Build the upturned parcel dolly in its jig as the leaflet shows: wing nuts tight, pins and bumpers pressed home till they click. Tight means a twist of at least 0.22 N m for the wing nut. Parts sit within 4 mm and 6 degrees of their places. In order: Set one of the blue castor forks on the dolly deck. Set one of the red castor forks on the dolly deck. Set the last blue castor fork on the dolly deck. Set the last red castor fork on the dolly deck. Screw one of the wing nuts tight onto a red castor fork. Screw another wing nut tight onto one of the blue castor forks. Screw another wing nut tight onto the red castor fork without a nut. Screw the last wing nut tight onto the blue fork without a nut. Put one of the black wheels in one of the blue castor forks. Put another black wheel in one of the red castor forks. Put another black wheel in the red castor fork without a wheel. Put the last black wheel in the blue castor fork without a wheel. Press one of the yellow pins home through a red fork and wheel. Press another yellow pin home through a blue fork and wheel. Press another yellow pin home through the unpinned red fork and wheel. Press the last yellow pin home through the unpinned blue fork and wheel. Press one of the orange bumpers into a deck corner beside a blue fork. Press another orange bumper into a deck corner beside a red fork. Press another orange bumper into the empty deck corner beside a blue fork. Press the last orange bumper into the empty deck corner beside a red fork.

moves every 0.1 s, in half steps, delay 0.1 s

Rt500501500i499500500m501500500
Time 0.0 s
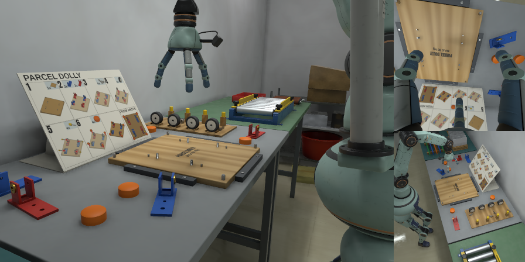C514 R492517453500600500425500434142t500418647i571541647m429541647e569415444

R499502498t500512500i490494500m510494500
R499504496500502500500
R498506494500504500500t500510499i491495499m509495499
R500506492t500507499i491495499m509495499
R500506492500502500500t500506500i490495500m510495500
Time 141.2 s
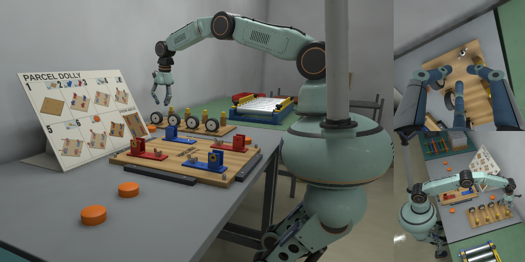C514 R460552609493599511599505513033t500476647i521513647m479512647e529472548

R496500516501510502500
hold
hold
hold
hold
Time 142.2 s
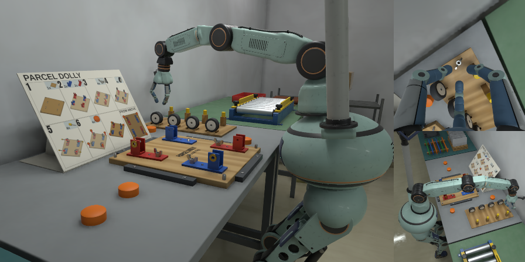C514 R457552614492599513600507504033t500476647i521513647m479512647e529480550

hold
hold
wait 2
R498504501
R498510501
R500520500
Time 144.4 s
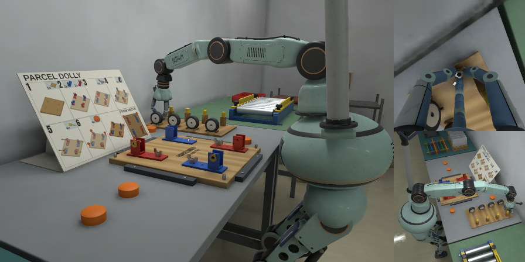C514 R457571614492599514600507505015t500485647i514509647m486508647e527492551

Ri494496499
Rt500505499i497497498m505496498
Rt500509497i495497496m509494495
Rt500510496i493496495m511493494
R500498500
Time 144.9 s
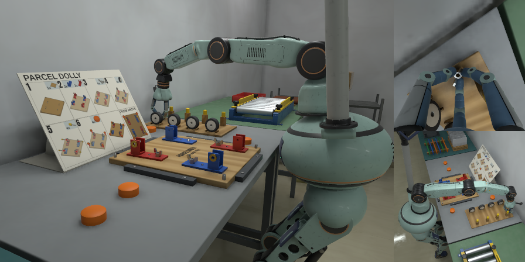C514 R457572614492599514600507505012t500485647i510506647m487508647e527492551

R500488500500498500500m509492495
R500474494500496500500
R501458477499490498500
R504448457499484498500
R509448433499476498500t500507497i495497497m507492495
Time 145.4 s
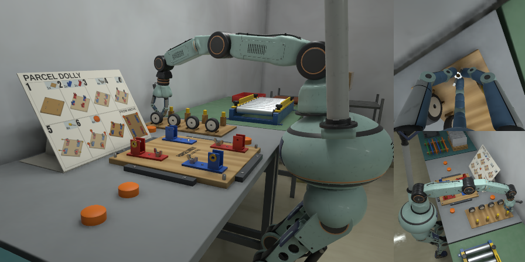C514 R457566612492599513599507509011t500486646i509506646m488508647e527484550

R512448409499470498500m508492495
R514454394497466497500t500508497i493497497m509491495
R517458389497466497500t500509496i492496496m510490494
R516462387497464497500t500510495
R519466388497464497500m511490493
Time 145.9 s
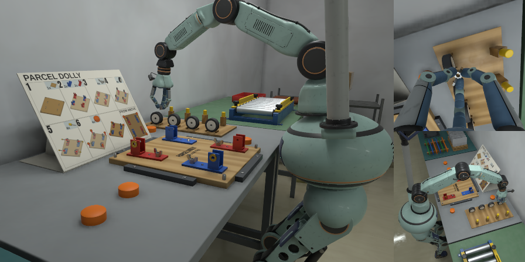C514 R460553587490599511593505536010t500486647i509506646m488508647e531453537

R525472388498464499500
R534480390498466499500
R544490389498466499500
R551496391498464499500
R554498394498464499500
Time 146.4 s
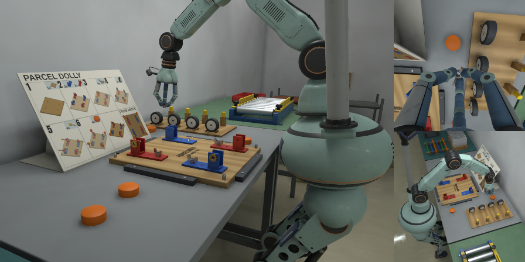C514 R468546557488599506576505564010t500486646i509506646m488507647e539434522

R554500394498464499500
R556502394498464499500
R556502394498466501500
R556502394498464501500
R553506399498464501500i494497497m511489493
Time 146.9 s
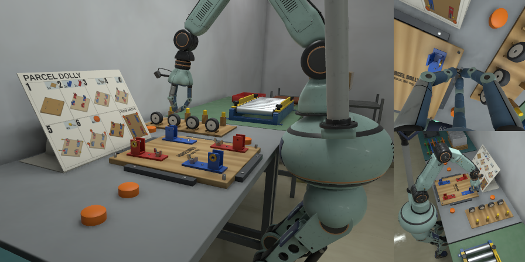C514 R483546528486599502551506586010t500486646i509506646m488507647e549422509

R543524414498466501500
R533544436498468501500
R520560461498474501500t499508496i496498498m509490494
R511566480498482501500i497499499m508491495
R504554493501490502500
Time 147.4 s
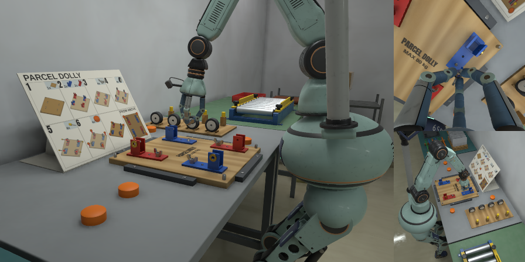C514 R494555507486599497522506597010t500486646i509506646m488507647e550420504

R501536498501496502500t499508497i498499499m508492495
R502520499
hold
hold
Rt499508496m509491494
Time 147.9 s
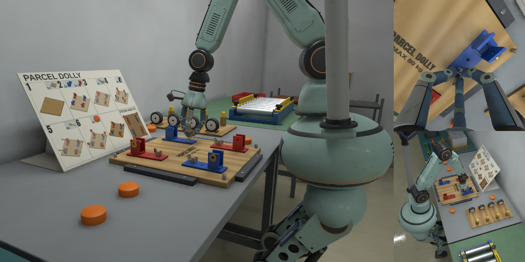C514 R495564506485599496517507598011t500486647i510506647m488507647e544425505

hold
hold
R498500501498500499500
R499500502493502498500
R499500502489504499500
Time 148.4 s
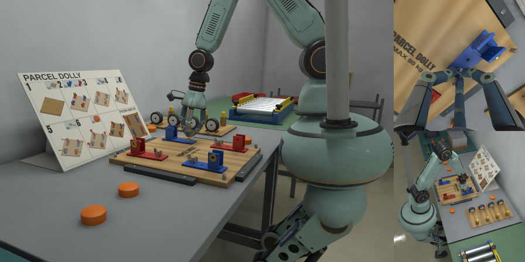C514 R495564506485599495517507598011t500486647i510506647m488507647e543425505

R499500502487504500500
R499500502489504499500
R499500502489504499500
R499500502487504498500
R499500502487504498500
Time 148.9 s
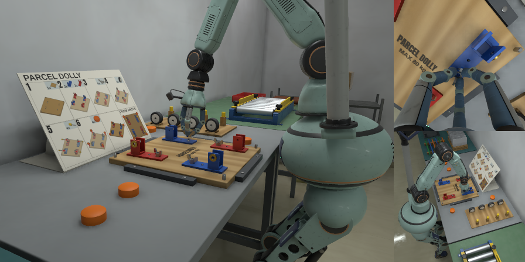C514 R494564506486598486521517596011t500486647i510506647m488507647e543426508

R496502501492504500500
R498508501
R500510500
R500512500
R500512500
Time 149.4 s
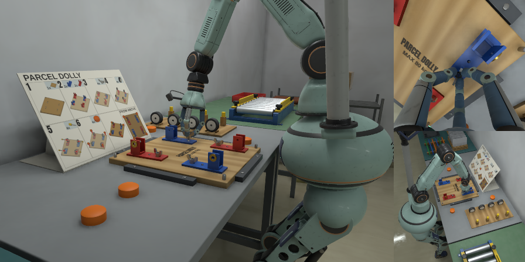C514 R494565506486597480523523594011t500486647i510506647m488507647e542427510

R500512500t499508496m508492495
R500500500t499505498
Rt500503499i494496496m507495496
Rt500502500i493495496m508495496
Rt500503499i493495496m509494495
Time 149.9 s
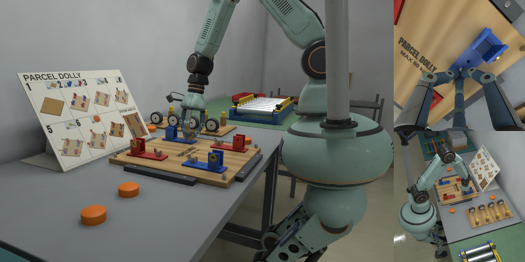C514 R494566507486597480523523594006t500491645i508505645m488507647e541428510

Ri493495496
hold
Rt500504498i492495495m511494494
R500502500500506500500m511493494
R500506500500510500500
R500508500499512498500
R500500500500498500500
R498500501500496500500
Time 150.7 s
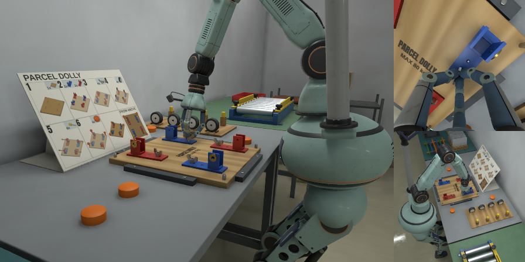C514 R494567507485597480529524593005t500490644i508504645m489507646e541428510

Ri494497497
hold
Ri494496497
hold
R499500498502508499500
R502502499500546500500
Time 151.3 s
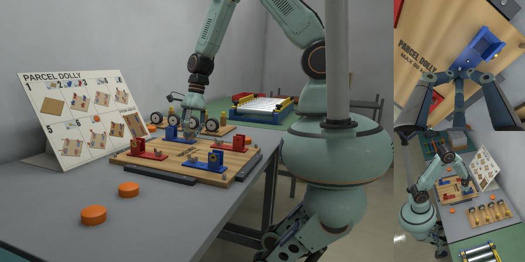C514 R494566507485597480528524593004t500490645i506504644m489507647e541428511

R504502499500584500500
R504502499500602500500
R503502497500604500500
R502502499500574500500
R500502500500544500500
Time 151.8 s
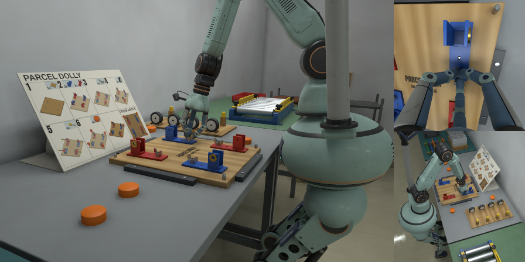C514 R495566507475597494581524553004t500490645i506503644m489508647e543425506

R498502501500528500500
R498502501500516500500
hold
hold
hold
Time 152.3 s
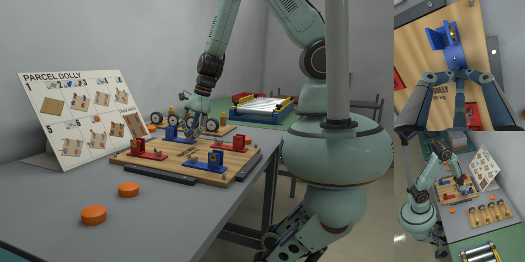C514 R495566506474597500592525531004t500490645i506503644m489508647e543425504

hold
hold
hold
R500500500
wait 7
R498502501m508494495
R496502501t500502499i498499499m503497498
R496500501499500498500t500499500i501500500m499500500
R496498499499498496500t500497500i503501500m497501500
R494494500498498494500t500495500i505502500m496502500e502498499
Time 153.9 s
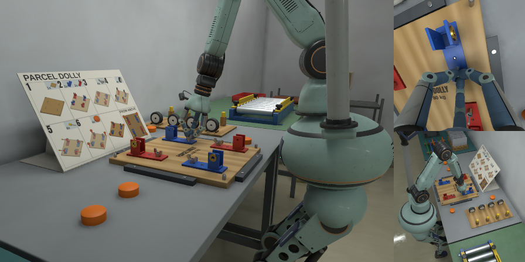C514 R495566506474597500592525532004t500490645i506503644m490508646e543425504

R489490499500498492500t500484501i515509501m486507500
R498484499500496487500t500483501i519511503m481507500
R490472501505496482500t500485501i520515505m480506500
R491482505506494477500t500493501i510507502
R492488502502494479500i503502501m498500501
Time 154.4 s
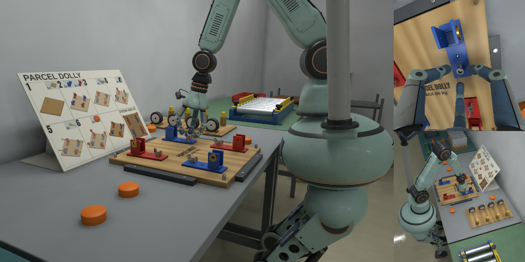C514 R495564506483599499592516534042t500471646i524513646m474516646e544424504

R495492497500494479500m503499500
R497494497501494481500m505498500
R498498499500496487500i499500500
hold
R500500500
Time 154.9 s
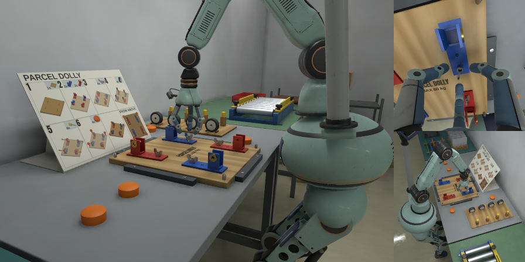C514 R494562506500600500592500539047t500469647i527515647m472516646e541426503

hold
hold
R509506502501500502500
R516512506
R515514508
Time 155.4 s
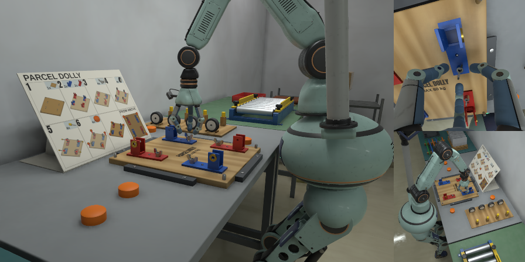C514 R494562506500600500592500539046t500469647i527516647m473515646e541426503

R507516510
R503512516
R501506518
R504502522
R509500524
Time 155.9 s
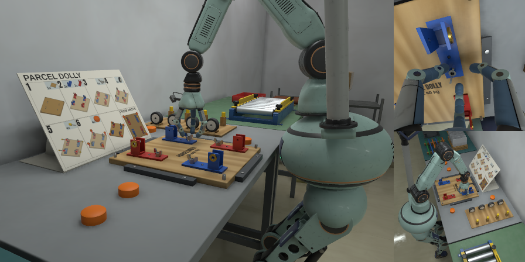C514 R496565509500600500592500539046t500469647i527516647m473515646e540427505

R523500522
R538500516
R544500500t500503499
R534498481t500504499
R506488477t500505499
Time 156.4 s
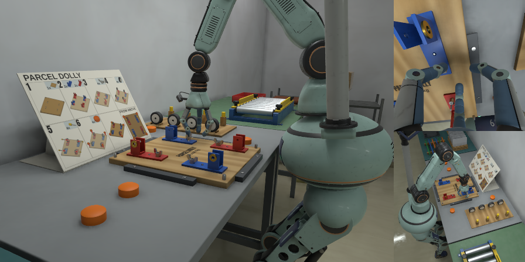C514 R503565514500600500592500539048t500466647i527516647m473515646e543426507

R479482479
R470496469
R473514460t500499500
R475516485t500498500
R475508516
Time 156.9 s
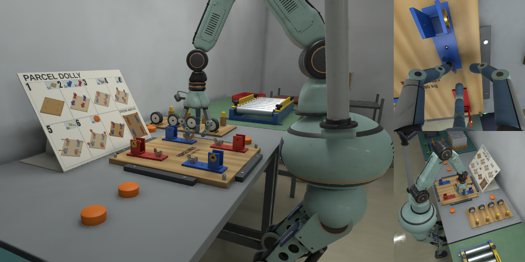C514 R500565506500600500592500539045t500471646i527516647m473515646e542426503

R488502537
R502500543
R521500535
R537500520t500502500
R543500498
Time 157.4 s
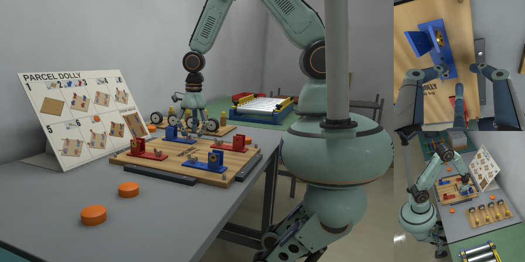C514 R499566513500600500592500540048t500467647i527516647m473515646e541427507

R536496481
R506486479t500505499
R479482479
R469496467
R473516460t500499500
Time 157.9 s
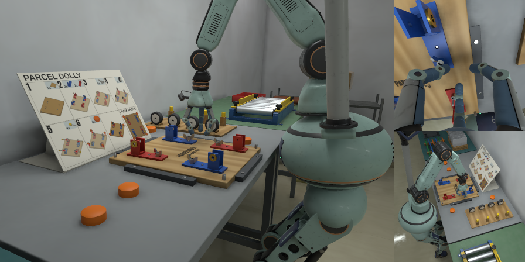C514 R503563510500600500592500539045t500471646i527516647m473515646e544424505

R475516485
R474506518t500498500
R488502537
R502500541
R522500533
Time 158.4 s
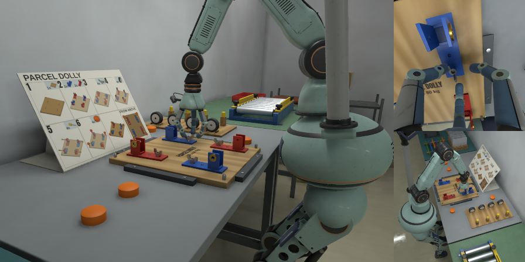C514 R497566509500600500592500540046t500469646i527516647m473515646e540428505

R537500520t500502500
R542500500
R536498481t500504500
R508488477t500505499
R479480479
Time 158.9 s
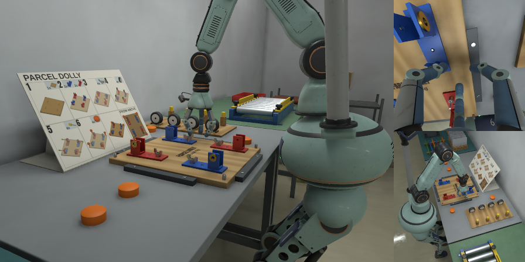C514 R505566512499600500592500539048t500467647i527516647m473515646e544425506

R470496469t500502499
R473516460t500499500
R475516485t500498500
R474506518
R486502538
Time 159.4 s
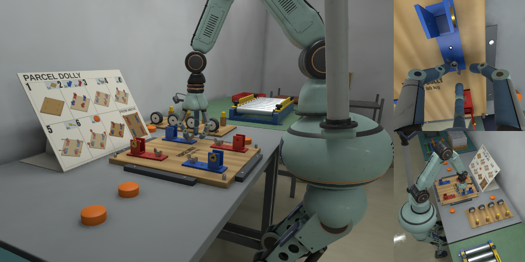C514 R499566505500600501592500539045t500470646i527516647m473515646e541427503

R504500541
R522500533
R537500520t500502500
R542500500
R536498481t500504500
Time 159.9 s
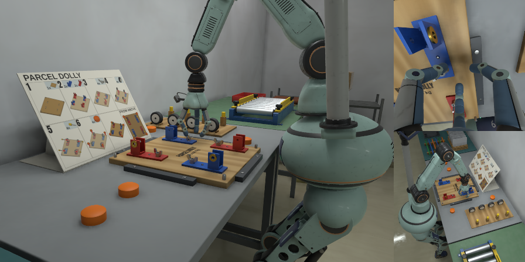C514 R501566514500600500592500539048t500466647i527516647m473515646e542427507

R508486477
R479480479t500504499
R470496469
R473516460t500499500
R475516485
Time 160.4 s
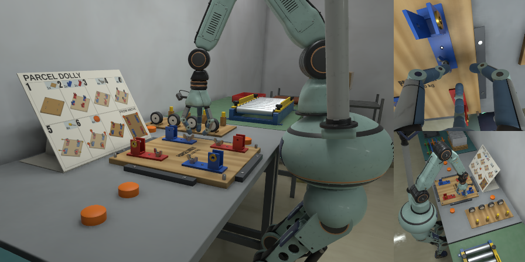C514 R502564508500600500592500539045t500471646i527516647m473515646e543425504

R474508518t500498500
R488502537
R504500541
R522500533
R537500520t500502500
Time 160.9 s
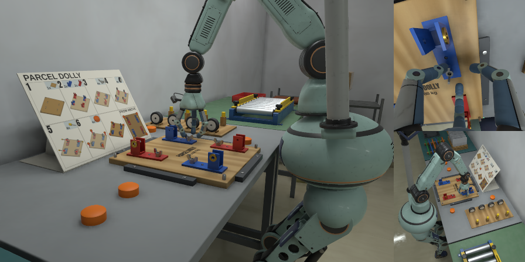C514 R497566511500600500592500540047t500467647i527516647m473515646e540428506

R540500501t500503500
R536498481t500504499
R508486477t500505499
R479480479t500505499
R470496469
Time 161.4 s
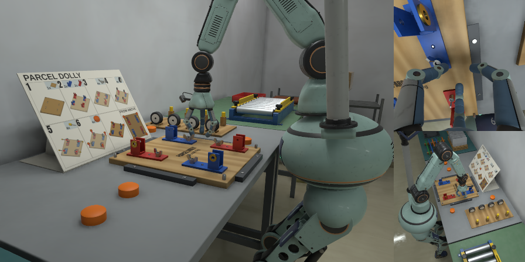C514 R505565511500600500592500539046t500470646i527516647m473515646e544425506

R473516460t500499500
R475516485
R474506518t500498500
R488502537
R502502541
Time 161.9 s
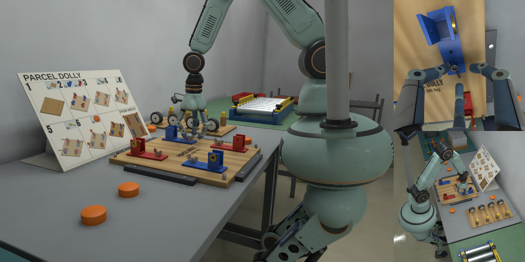C514 R497566507500600500592500539046t500470646i527516647m473515646e540427504

R522500533
R537500520
R541500498
R538500480t500504500
R524498482
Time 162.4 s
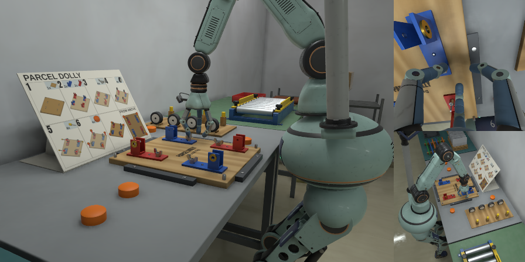C514 R503566513500600500592500539048t500466647i527516647m473515646e542426507

hold
Rt500502499
hold
R498498499
R484488494
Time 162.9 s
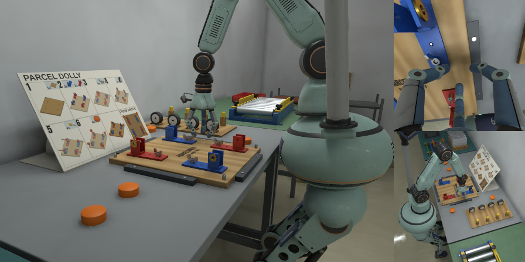C514 R506566511500600500592500539045t500471646i527516647m473515646e544425506

R469482488t500499500
R469496472t500498501
R473516460t500498501
R476516484
R476506518t500499500
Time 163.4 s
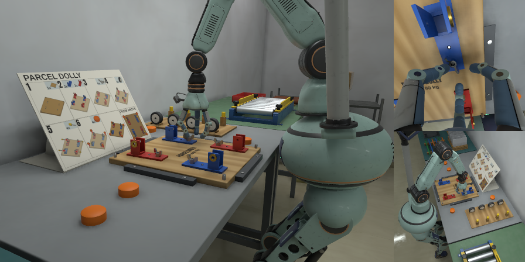C514 R499566505500600500592500539046t500470647i527516647m473515646e541426503

R488502537
R502500541
R520500534
R537500520
R544500500
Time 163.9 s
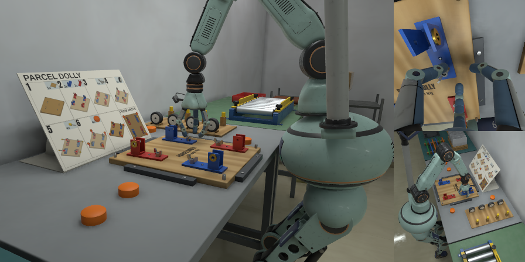C514 R500566513500600500592500539048t500466647i527516647m473515646e541427507

R536498481t500504499
R506488477t500505499
R479480479
R472496469
R474516462t500499500
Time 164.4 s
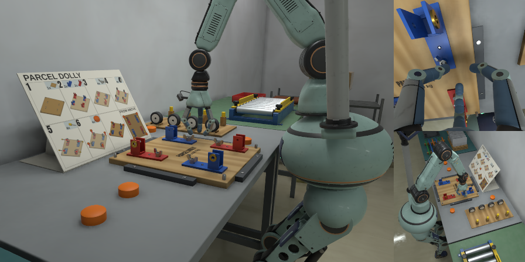C514 R502564509500600500592500539045t500471646i527516647m473515646e544425505

R475516485
R475506516t500498500
R488502537
R502500541
R522500533
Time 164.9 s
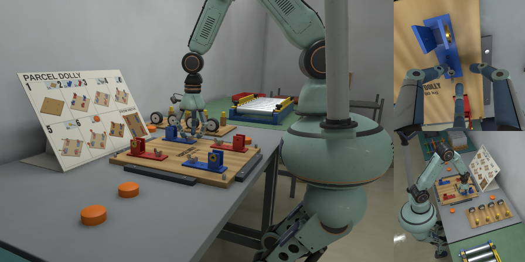C514 R497566510500600500592500540047t500468646i527516647m473515646e539428505

R538500522t500502500
R542500500t500503500
R536498481500496500500t500501500i496497500m504497500
R510486478500482500500m508495500
R483474484500464500500i496497500m504498500
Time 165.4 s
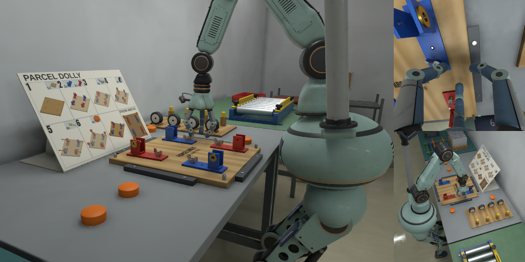C514 R505566512499600500591501542045t500466647i525514647m475514646e543425507

R461478487500436500500t500499500i496498500m504498500
R452490485500412500500i496498500m503499500
R450498486502402499500t500502500i499500500m501499500
R454498487502402499500t500506499i495497498m505497498
R472498492500400500500t500511500i498499500m501499500
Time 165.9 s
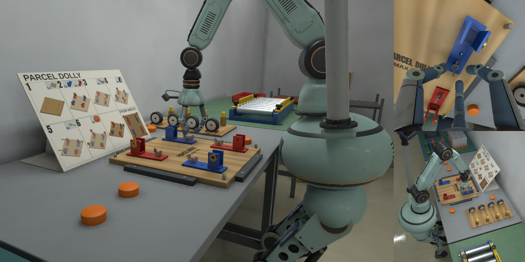C514 R494562508500600501541499591036t500468647i521512647m480511646e542426504

R491500498500400500500t500502499i497498499m503499499
R500500500500400500500t500504499i493496498m507496498
R500500500500400500500t500501500i500500501m499500500
R500500500500400500500t500505499i497499499m502499499
R500500500500400500500t500502501i503502502m496502502
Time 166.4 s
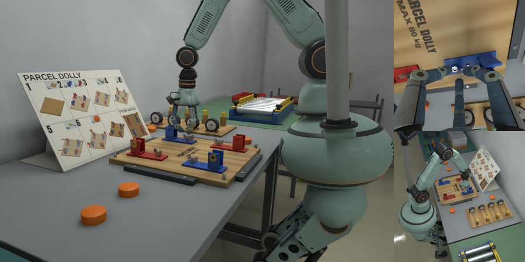C514 R492562507499600500450499586024t500476646i516509646m485509645e540427503

R500500500500402500500t500501500i499500500m500500501
R500500500500398500500t500503499i496497498m504498499
R500500500500398500500t500501501i502501501m498501501
R500500500502398499500t500501501i503502501
R500500500502400499500
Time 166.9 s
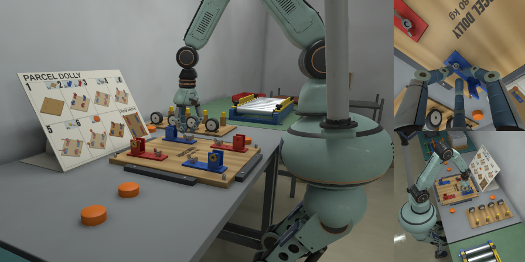C514 R492562507499600500400499509022t500479646i515509646m484509646e540427503

R500500500499408498500
R500500500499444498500
R500500500500480500500
hold
hold
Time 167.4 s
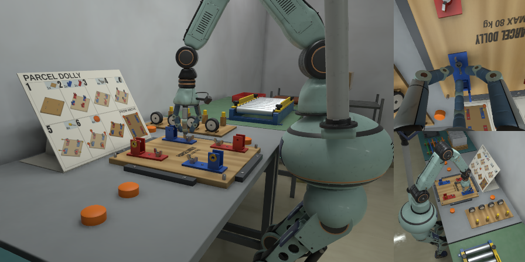C514 R492562507500600500410500456026t500479647i518511647m482510647e540427503

hold
R503514503500526500500
R506524505500550500500
R506524505500560500500
R504518505500560500500
R505512503500562500500
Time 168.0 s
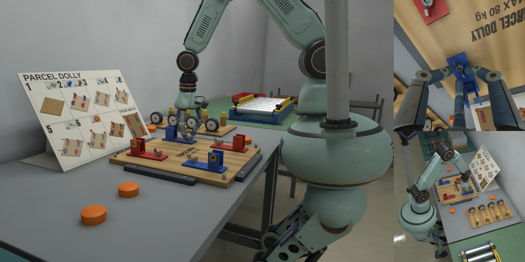C514 R493566508500600500401500485026t500479647i518511647m482510647e538429504

R505504503500564500500
R504500501500566500500
R504498501500566500500
R506498500500566500500
R506500498500564500500
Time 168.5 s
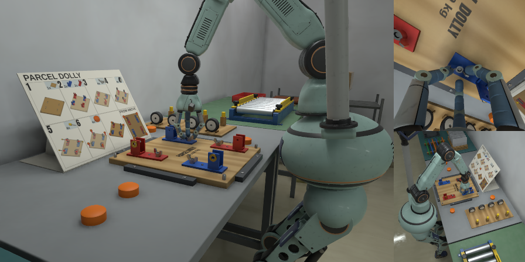C514 R494567508500600500410500545027t500479647i519511647m482510647e538429504

R506500498500566500500
R505500496500566500500
R505500496500566500500
R503500497500566500500
R503500495500568500500i497500499
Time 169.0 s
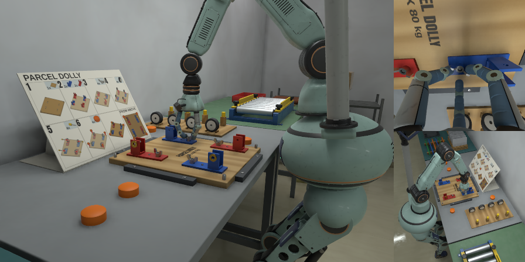C514 R496567508500600500452500588028t500479647i521511647m482510647e538429504

R501500496500566500500i495500499
R500500494500568500500
R498500494500564500500i493501499
R497500497501550502500t500499500i491501498
R496500499501532502500i489501497
